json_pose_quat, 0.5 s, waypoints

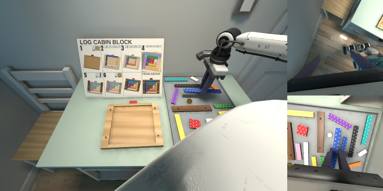R 337 -555 71, 0 -1 -100, 81 -59 1, 22. L 259 402 307, 0 0 -100, 0 -100 0, 128. Base. Head -34 48. Camera 135 -45 525, 55 -38 -74, -56 -83 0
{"right": {"position": [0.337, -0.555, 0.071], "rotation": [0.004, 0.892, 0.451, 0.000], "gripper": 0.022}, "left": {"position": [0.259, 0.402, 0.307], "rotation": [0.000, 1.000, 0.001, 0.001], "gripper": 0.128}, "base": [0.000, 0.000, 0.000], "head": [-0.600, 0.837]}

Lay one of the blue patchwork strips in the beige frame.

{"right": {"position": [0.412, -0.364, 0.079], "rotation": [0.002, 0.882, 0.471, 0.000], "gripper": 0.000}, "left": {"position": [0.260, 0.402, 0.307]}, "head": [-0.598, 0.837]}
